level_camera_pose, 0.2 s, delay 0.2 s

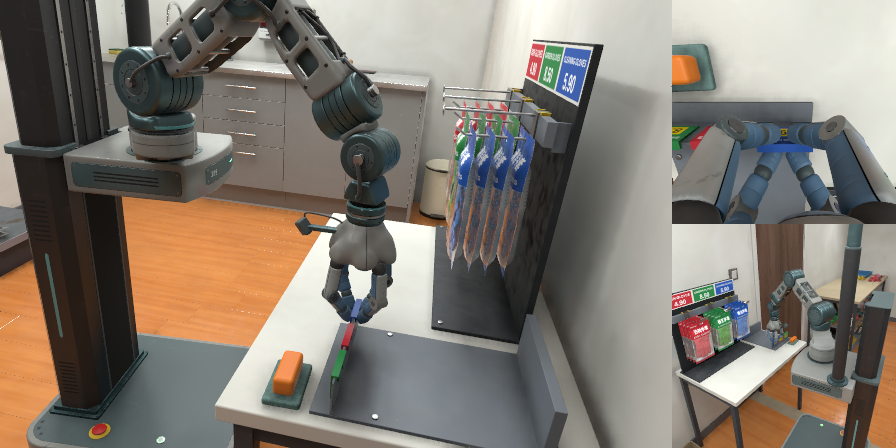R 63 429 676, 1 100 0, 84 0 55, 15, tips 0 -18 157, 18 0 157, 0 16 157, -16 0 157. Base. Camera 489, 3 38 92, 100 -7 0
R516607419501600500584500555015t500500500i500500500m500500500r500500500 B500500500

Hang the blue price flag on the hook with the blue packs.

R516600419501600500584500555000t500507497i489500495m500492496r510500495
